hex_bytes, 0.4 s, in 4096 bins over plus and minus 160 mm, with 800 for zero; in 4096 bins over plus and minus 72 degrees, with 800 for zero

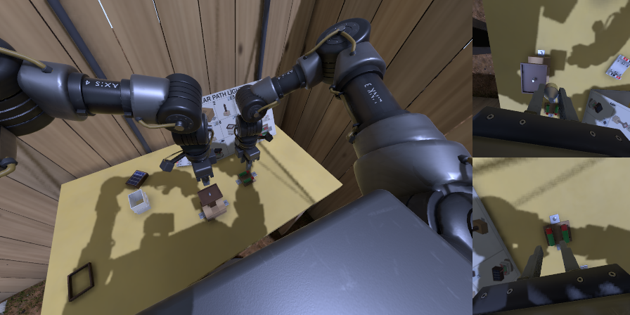R 40 535 406, 0 100 0, 49 0 -87, 34. L -104 447 281, 0 100 0, -37 0 93, 27. Base. Camera 622, 0 77 64, 100 0 0

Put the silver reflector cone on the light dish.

800800800800800800B1980A65F869800800800FFF800800800
